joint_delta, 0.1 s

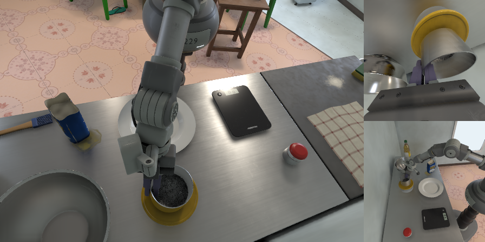R joints 23 67 -7 61 21 27 -20, 693 -317 129, 42 -14 -90, 35 93 3, 10. Torso joints 316. Camera 834 -359 664, -48 28 -83, 33 94 12

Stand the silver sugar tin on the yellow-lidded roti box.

R501512499496501491503490
